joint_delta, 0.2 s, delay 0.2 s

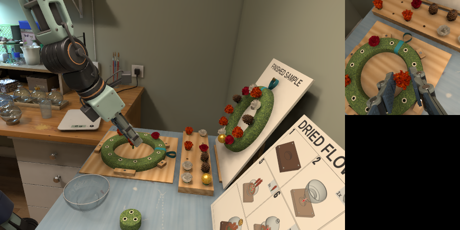R joints 12 27 -1 135 -64 -22 -149, 499 -19 83, 51 22 -83, 39 -92 0, 28. Torso joints 395. Camera 415 -603 410, 30 87 -40, 95 -29 7

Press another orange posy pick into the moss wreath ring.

R488494485529533489463489
